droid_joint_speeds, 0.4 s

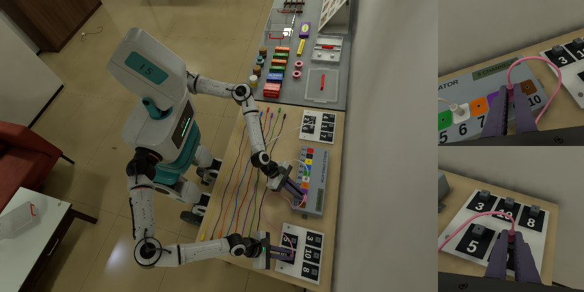R joints 90 63 -111 91 -123 25 41, 658 -363 50, 74 13 -65, 18 -98 0, 11. L joints 91 -4 -111 66 -133 49 80, 674 -111 71, 73 -22 -64, -28 -96 0, 11. Torso joints 309. Base. Camera 594 -500 1129, -28 45 -85, 95 28 -17

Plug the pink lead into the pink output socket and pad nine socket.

[-0.01, 0.00, 0.00, -0.01, 0.02, -0.02, -0.01, 0.80, -0.01, 0.00, 0.00, 0.00, -0.02, -0.01, 0.02, 0.80, 0.001, 0.000, 0.000, 0.000]
